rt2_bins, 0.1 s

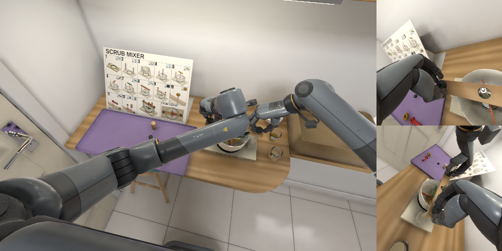R 586 -171 149, 1 0 -100, 9 100 0, 24, tips 17 25 124, 25 66 124, 6 66 125, -13 40 66. L 596 16 152, 0 0 -100, -81 -58 0, 25, tips 17 -26 123, 25 -68 124, 6 -67 125, -13 -40 67. Base. Head 11 53. Camera 125 14 714, 59 12 -80, 20 -98 0

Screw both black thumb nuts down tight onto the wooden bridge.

0 128 128 128 128 128 127 199 128 129 127 128 127 128 128 127 127 128 128 128 128 128 128 128 128 126 200 128 128 128 128 128 128 128 128 128 128 128 128 128 128 128 128 128
